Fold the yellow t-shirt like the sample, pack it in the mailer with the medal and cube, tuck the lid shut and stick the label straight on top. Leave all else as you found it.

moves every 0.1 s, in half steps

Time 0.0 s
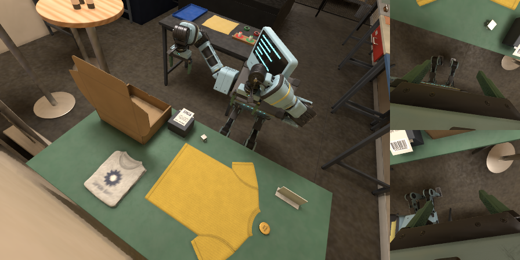C554 R497674483500600500411500545110e524654546 L582673413500600499411500546110e647655393

hold
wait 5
R502500497 L501500498
R504498481496500502500e510486494 L505498484496500502500
R511494462491500504500e512480491 L509496468491500504500
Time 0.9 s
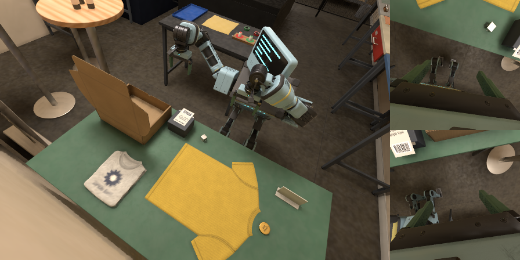C554 R497674480499600498411500545110e525653545 L582673411499600497411500546110e647655393

R516492449487500506500e508482486 L513494459488500505500
R516492442486500508500 L514492453487500506500
R516492433484500507500 L515492446486500508500
R520490426483500509500 L517490440483500509500
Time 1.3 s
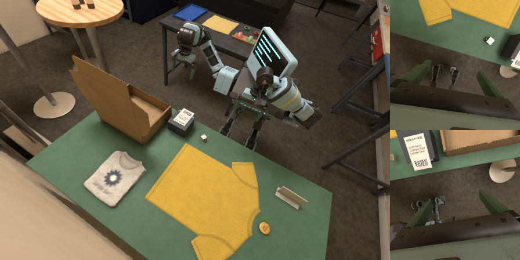C554 R501672467494599488411500545110e527649541 L585671400493599487411500546110e653654390

R520488422481500509500 L517490436481500509500
R522488415481500509500e494488471 L519490432481500509500
R524486412478500510500e481496466 L521488429481500509500
R523486409478500510500e476500463 L521488424480500511500
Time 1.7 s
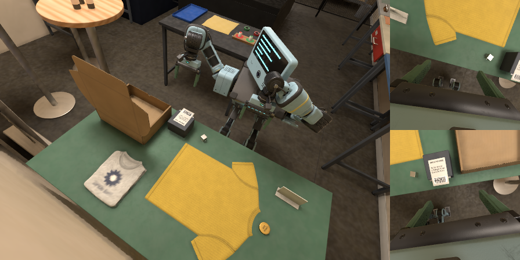C554 R506669448486595473411500545110e525646535 L589668385486595473411500546110e661654385

R523486409478500510500e484494460 L521488424478500510500
R525486406478500510500e489492456 L523488425478500510500
R525484406477500512500e491490455 L523486425478500510500
R523484409477500512500e492490454 L520486426480500511500
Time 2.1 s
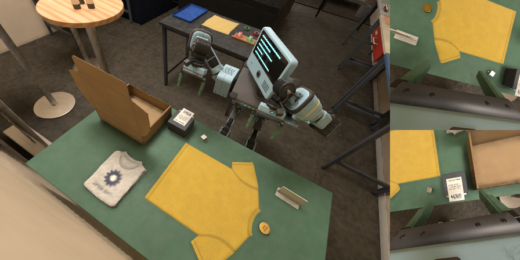C554 R511666428479589459411500545110e523644525 L594666369479588458411500546110e671655381

R524484412478500510500e495490453 L520488431480500511500
R523486414478500510500e493494452 L519488432481500509500
R522486418481500509500e490498450 L520488435482500508500
R521488424481500509500e489500452 L518488438482500508500e526522480
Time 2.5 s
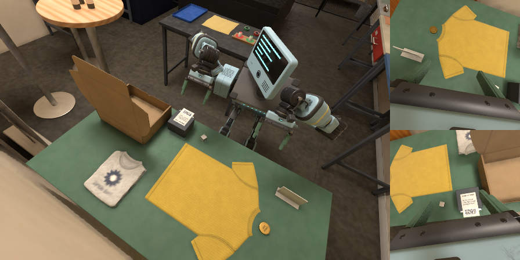C554 R516663410473580447411500545110e521642514 L598663354473580446411500546110e679657378

R518488434483500509500e493500457 L515490446483500509500e520524482
R517488440484500507500e493504457 L515492451486500508500e521520487
R515490446487500506500e491508460 L514492457487500506500e517520487
R512492456490500506500e492506465 L510492464490500506500e508522486
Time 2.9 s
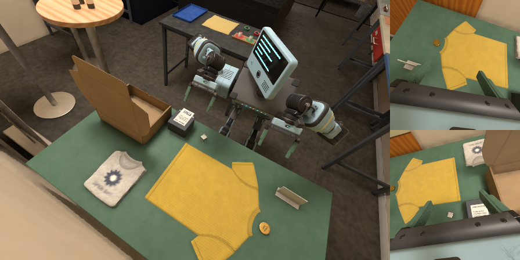C554 R520661397468572439411500546110e520643504 L601661344468572438411500546110e683662375

R506496474494500503500e495504481 L505496480e503516490
L501500494497500501500
hold
hold
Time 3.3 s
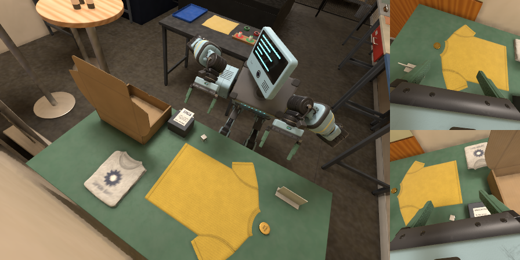C554 R520661395468571437411500546110e519643501 L601661342468571437411500546110e683664373

hold
hold
Re498496503 Le501498498
Re497490505 L500502500e503494499
R498502499e497486505 Le507490500
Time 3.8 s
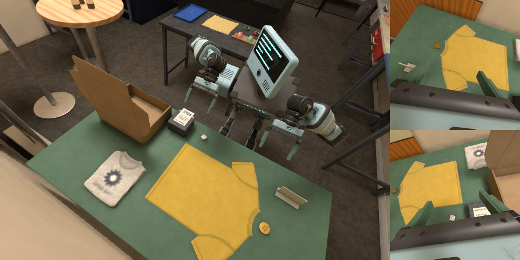C554 R520660395468571437411500546110e519642502 L601661342468571437411500546110e684664373

Re497484505 Le507490500
Re497480505 Le507488500
R500502500e497478505 Le507486500
Re497474505 L500502500e510484499
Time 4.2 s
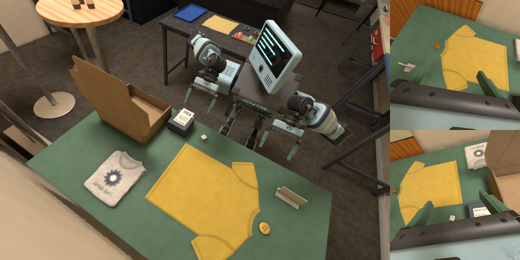C554 R520661395468571437411500546110e518638503 L601661342468570437411500546110e685661373

Re497470505 Le510482499
Re497468505 Le512480500
Re495468504 L502502501e512478500
Re495466504 Le512478500
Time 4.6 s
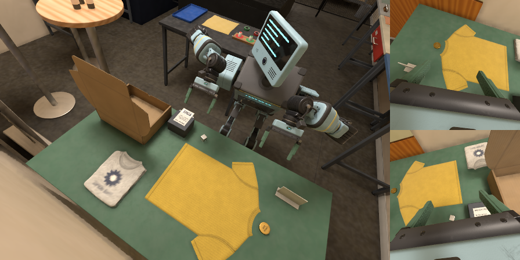C554 R520661395468571437411500546110e518631504 L601661342468570437411500545110e688657373

Re498464503 L500502500e511476502
Re498466503 Le509478501
Re497468501 Le509480501
Re497468501 Le509480501
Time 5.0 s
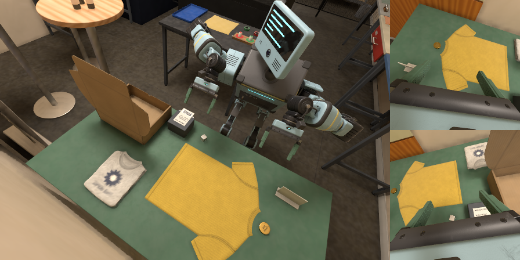C554 R520661395468571437411500546110e517624504 L601661342468570437411500545110e690652373

Re498468499 Le507480500
Re498468499 Le506480501
Re498468499 Le508478502
Re499468497 L502500501e506478501
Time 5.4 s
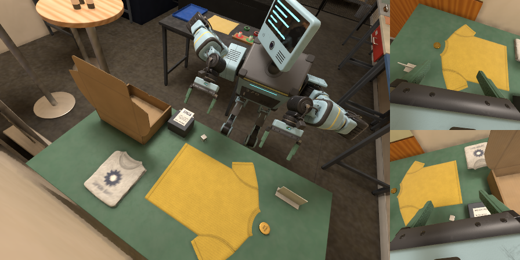C554 R520661395468571437411500546110e517617504 L601661342468571437411500546110e692647373

R501500498e498468496 L502500501e506478501
Re498468496 Le506478501
R500500500e498470496 Le506478501
Re498470496 Le504478500
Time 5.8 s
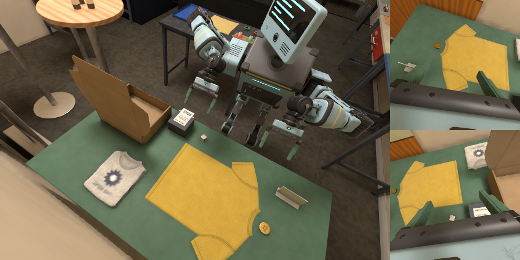C554 R520661395468571437411500546110e517610503 L601661342468571437411500545110e693643374

Re498470496 Le504478500
R500500500e499474495 L502500501e503482502
Re499482497 Le502486501
R500498500e499486497 Le502490501
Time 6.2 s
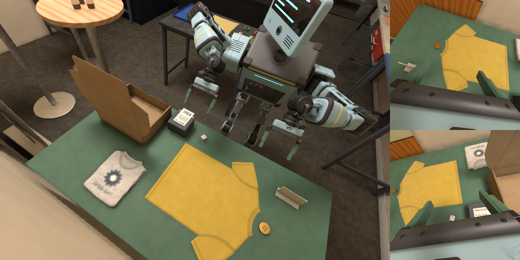C554 R520661395468571437411500546110e516604502 L601661342468570437411500545110e694639374

Re500488500 L500498500
hold
hold
hold
hold
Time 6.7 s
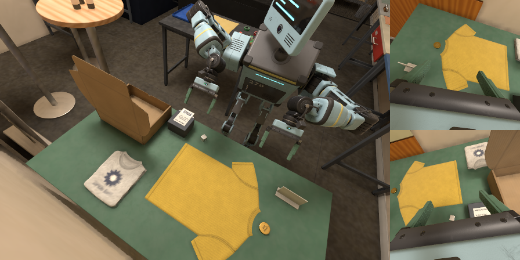C554 R520661395468571437411500546110e516603502 L601661342468571437411500546110e695638374

R499510495504500498495e491508488 L497510505505496499495
R499524490510500494488e484522477 L494524510514492496488
R496536486517500491500e482530467 L490536513518490497500
R496542484518502490492e486534461 L488540516521488496492
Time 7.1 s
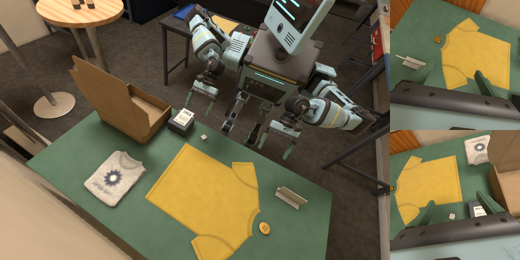C554 R520665393471577443411500546098e514607497 L600666344472576442409498541098e691638374

R499544481519502488500e489534456 L489542519524486495500
R499548481521502487490e492538451 L488548521526486495490
R496552479523502488500e492544447 L487552522526484495500
R496554479526502487491e496544444 L487554522527484493491
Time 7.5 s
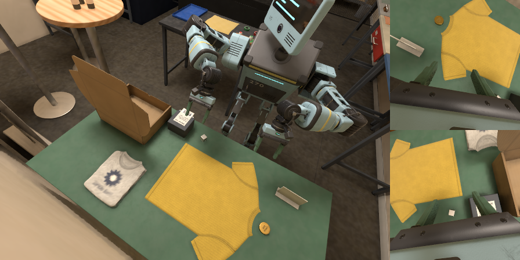C554 R519676389477587456412501548080e511615487 L598676348481587455405495530080e684642373

R497554477524502486500e501542443 L486554524529484494500
R499554478524502486491e505544445 L484554523529482494491
R498552480524502486500e509544445 L487550522526482495500
R497546482521502487500e509546449 L488546521524486495500
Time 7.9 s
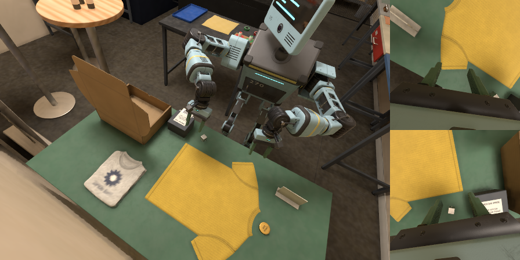C554 R519686385485595472413501549062e512625474 L595686353489595471402495518062e676647374

R500526488513502494500e499546469 L493526512515492497500
Re491542488 L497508505
R500500500e488536500
Re488538500
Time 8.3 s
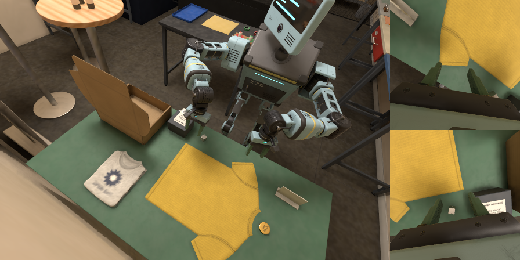C554 R519691383489597480413501550062e511634470 L593691355492598479401495512062e674649374

R500500500e490536501
Re492536498
Re493540496
Re495540497 Le500500500
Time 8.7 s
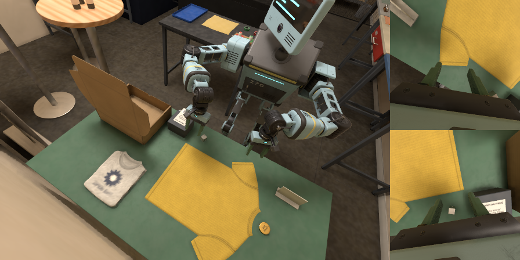C554 R519691383489597480413501550062e509642470 L593691355492597479401495512062e674649374

R499508497504500498493 L499508502503498499493
R500522493510500494500 L495520509513494498500
R500528493511500493495 L491532516518490497489
R499518495507500495500 L489534515516488496500
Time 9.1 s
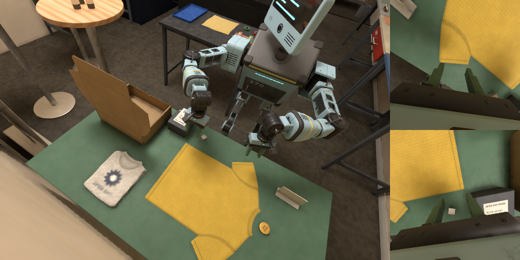C554 R518695382493599485413501550050e511647466 L593695357494599486400495508050e671652375

L490524513514492496500
hold
L499502502
R500500500
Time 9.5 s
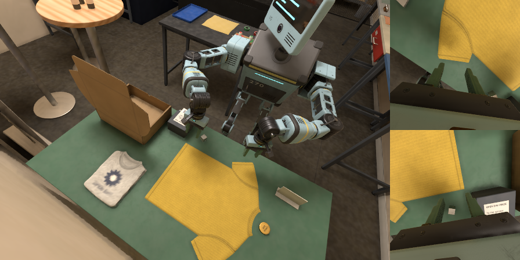C554 R518696382493599487413501550050e511647465 L591698358496600492400497504050e669654375

L500500500
hold
R501500503 L502500501 B501500500
R502500504 L502500504 B502500500
R504500505 L504500505 B503500500
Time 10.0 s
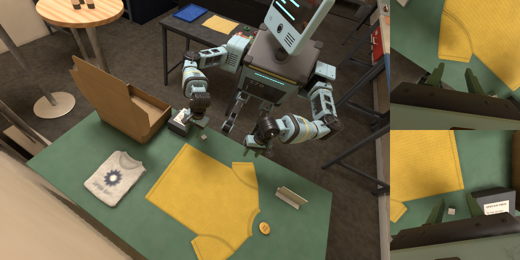C554 R518696382493599487413501550050e511647465 L591698359496600492400497504050e669654375

R503500506 L503500506 B504500500
R504500509 L504500509 B505500500
R506500510 L506500510 B506500500
R506500513 L506500513 B507500500
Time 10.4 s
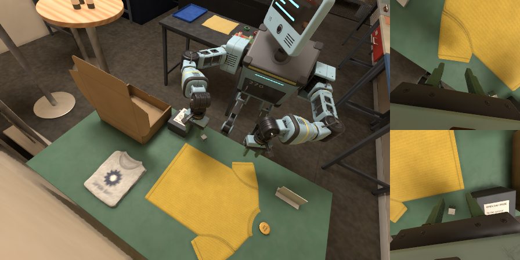C554 R518696382493599486413501550050e509647465 L591698359496600492400497504050e669654373

R506500513 L508500514 B508500500
R507500516 L507500516 B509500500
R509500517 L509500517 B510500500
R509500519 L509502519e515494497 B510500500
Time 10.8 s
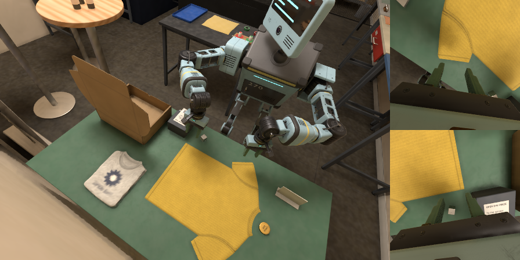C554 R518696382493599486413501550050e505646465 L591698359496600492400497504050e670654369

R511502520 L509502519 B511500500
R512500523 L510498522 B512500501
R512500523 L512498523 B513500501
R512500523 L512500523 B514500500
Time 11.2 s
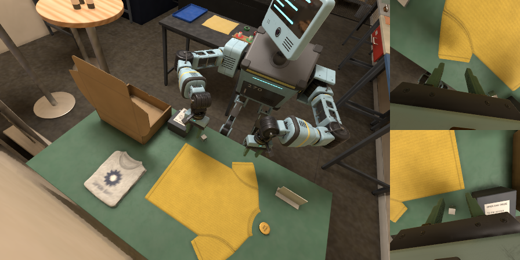C554 R519696382493599486413501550050e501646463 L592698359496600492400497504050e670653363

R511500525 L513500526 B515500500
R513500526 L513500526 B515500500
R514502527e491506520 L513500526 B515500500
R516502528e491508516 L513500529 B515500500
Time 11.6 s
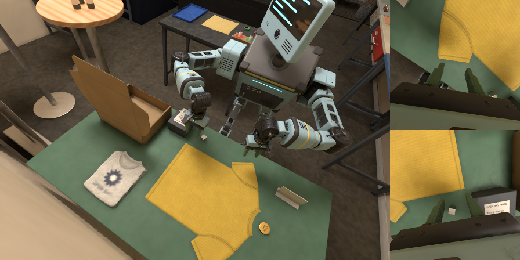C554 R519695382493599486413501550050e496646462 L591698358496600492400496504050e670654357

R513500529 L515500530 B516500500
R513500529 L517502531 B517500500
R514496527 L513496529 B517500500
R517502531 L515502530e512496500 B517500501
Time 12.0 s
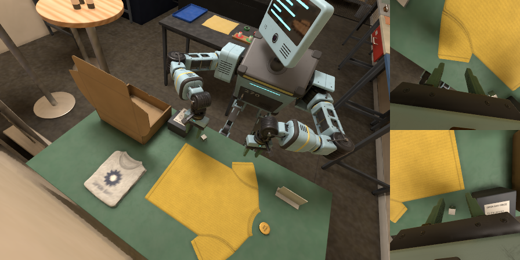C554 R518696382493599486413501550050e491646460 L592698358496600492400496504050e669655350

R517502531e492502518 L515500530e512494500 B517500501
R515502530e492506518 L514500531 B517500500
R514504531e492504518 L516504532503500499500 B517500500
R514498531e493500519 L515498530 B517500500
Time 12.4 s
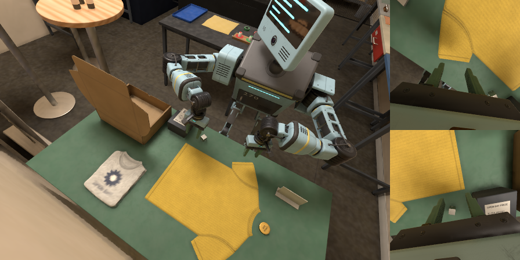C554 R519696382493599486413501550050e486646457 L592698358496600492400496504050e668654343

R515498530e494500518 L515498530 B517500500
R515500530e494502518 L515500530 B517500500
R515500530 L515500530 B516500500
R516502528 L515500530 B516500500
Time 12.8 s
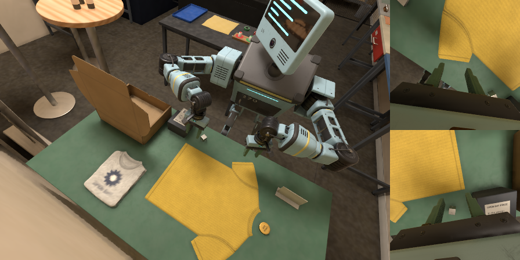C554 R519696382493599486413501550050e481647454 L592698358496600492400496504050e666654337

R514500527 L513500529 B516500500
R513500526 L513500526 B515500501
R513500526 L513500526 B514500501
R513500526 L513500526 B514500500
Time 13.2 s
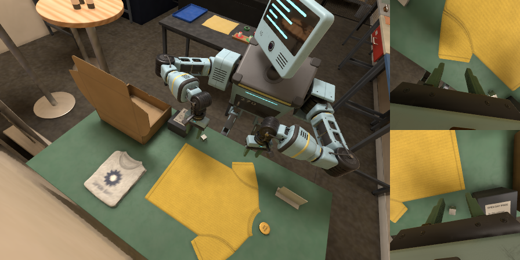C554 R519696381493599486413501550050e478646451 L592698358496600492400496503050e664654331

R513500526 L511500525 B514500500
R510500522 L510500522 B513500500
R509500519 L510500522 B512500500
R511500520e496504511 L510500522 B511500500
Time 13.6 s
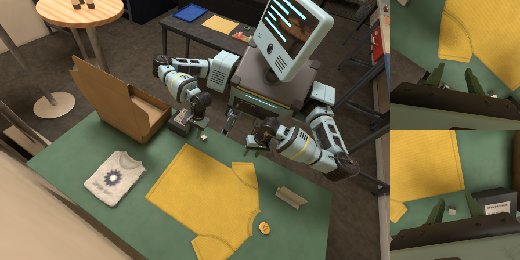C554 R519696381493599486413501550050e475646449 L592699358496600492400496504050e661655326

R509500519e498508508 L509500519 B510500500
R509500517 L509500517e500492500 B510500500
R508500514 L508498514 B509500500
R506500513 L506498513 B508500500
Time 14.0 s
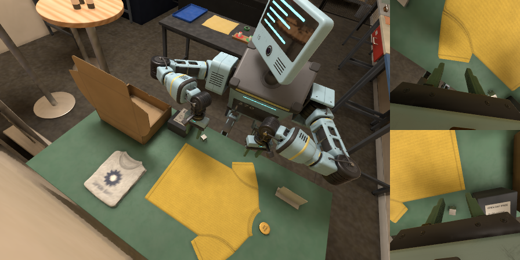C554 R519696381493599486413501550050e472646447 L592698358496600492400496504050e659653322

R506500513 L506500513 B507500500
R506500510 L506500510 B506500500
R504500509 L505500507 B504500500
R505500507 L503500506 B503500500
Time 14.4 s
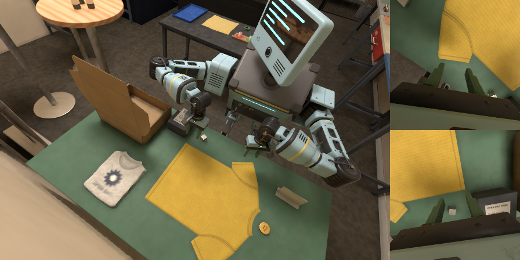C554 R519696381493599487413501550050e471646446 L592699358496600492400496504050e658654320

R503500506 L501500505 B503500500
L501500503
hold
hold
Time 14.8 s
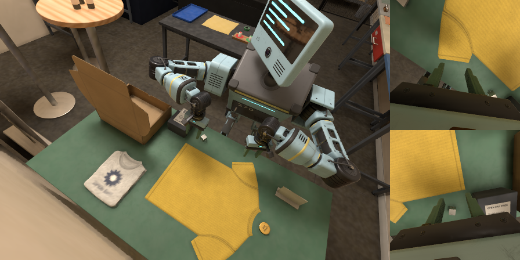C554 R518696381493599487413501550050e470646445 L592699358496600492400496504050e657654319

R502502501 L502502501
R500516500e499498502 L502514501497498501500
R500532500499500502500e502494501 L502528501494498499500
R501544498496500502500 L502540501490498497500
